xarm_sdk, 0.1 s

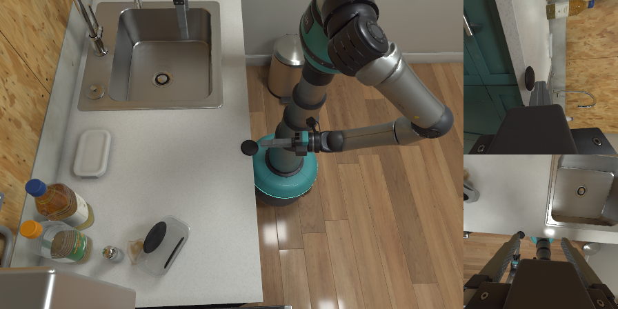R 395 64 422, 0 0 -100, 0 -100 0, 80. L 177 195 36, 98 -9 -19, 19 -2 98, 0. Camera 323 687 984, -4 -43 -90, -100 4 2
right.set_servo_cartesian([395.5, 63.6, 421.6, -180.0, 0.0, 0.0])
right.set_gripper_position(850)
left.set_servo_cartesian([177.1, 194.6, 36.3, 101.0, -0.3, 84.4])
left.set_gripper_position(0)

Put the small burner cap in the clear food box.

right.set_servo_cartesian([395.7, 63.2, 421.6, -180.0, 0.0, 0.0])
left.set_servo_cartesian([163.8, 195.5, 20.1, 93.9, -0.2, 84.4])
left.set_gripper_position(298)
